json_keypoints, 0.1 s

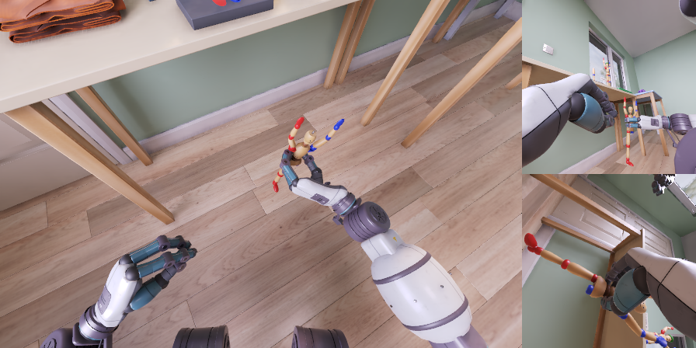R 670 -103 422, 98 22 1, -21 94 28, 24, tips 22 36 153, 33 78 154, 9 82 154. L 391 158 477, 56 -74 -37, -53 3 -85, 0, tips 21 -52 153, 34 -64 154, 9 -66 154. Base. Camera 326 0 946, 47 0 -88, 1 -100 0
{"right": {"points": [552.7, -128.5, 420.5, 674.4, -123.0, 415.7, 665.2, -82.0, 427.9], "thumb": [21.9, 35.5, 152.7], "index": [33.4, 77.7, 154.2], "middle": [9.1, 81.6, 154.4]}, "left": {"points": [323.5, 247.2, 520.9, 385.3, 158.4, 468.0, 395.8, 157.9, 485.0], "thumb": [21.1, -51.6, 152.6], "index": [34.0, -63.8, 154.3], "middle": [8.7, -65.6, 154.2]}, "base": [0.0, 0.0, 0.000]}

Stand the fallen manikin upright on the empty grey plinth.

{"right": {"points": [536.5, -126.0, 405.8, 655.4, -102.9, 405.1, 645.1, -72.6, 410.7], "thumb": [21.5, 42.5, 151.1], "index": [33.4, 73.7, 153.2], "middle": [9.1, 76.6, 152.4]}, "left": {"points": [323.6, 247.3, 521.1, 385.4, 158.5, 468.3, 395.9, 158.0, 485.3], "thumb": [22.0, -53.1, 152.2], "index": [33.4, -62.0, 153.7], "middle": [8.1, -64.9, 153.6]}, "base": [0.1, 0.0, 0.000]}
